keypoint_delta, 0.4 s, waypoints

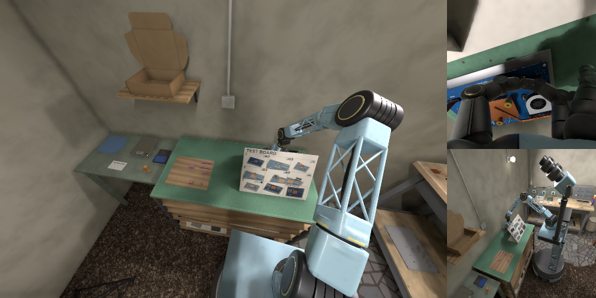R 380 888 681, -2 100 1, -88 -2 47, 0, tips 0 -12 156, 30 115 165, 0 6 157, -30 115 165. Base. Head 15 48. Camera 1741, 0 74 67, 100 0 0

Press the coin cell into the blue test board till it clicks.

R499501501500500500500500500t500505499i500488508m500492497r500489507 B500500501
